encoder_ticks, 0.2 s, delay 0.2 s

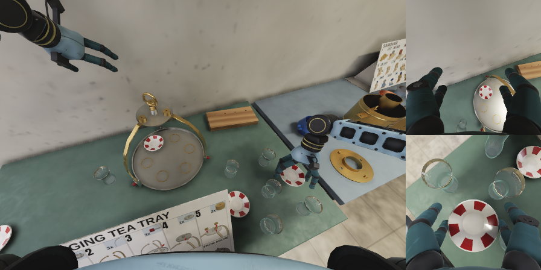R joints 94 70 -120 99 106 -80 -46, 354 -343 83, -39 14 -91, 34 94 0, 108, tips 19 -62 131, 19 62 131, -19 53 133, -19 -53 133. L joints 101 68 -77 103 76 -79 125, 581 330 409, 64 1 -76, 0 -100 0, 108, tips 18 62 131, 19 -62 131, -19 -59 131, -19 59 132. Torso joints 681. Base. Head 0 52. Camera 128 0 634, 61 0 -79, 0 -100 0
3116,2841,677,3178,3249,1135,1521,108,19,-62,131,19,62,131,-19,53,133,-19,-53,133,3199,2816,1175,3218,2912,1146,3475,108,18,62,131,19,-62,131,-19,-59,131,-19,59,132,681,0,0,2048,2047,2641

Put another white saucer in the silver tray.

3233,2911,769,3251,3294,940,1575,108,19,-62,131,19,62,131,-19,37,135,-19,-37,135,3199,2816,1175,3218,2912,1146,3475,108,18,62,131,19,-62,131,-19,-59,131,-19,59,132,681,0,0,2048,2048,2641
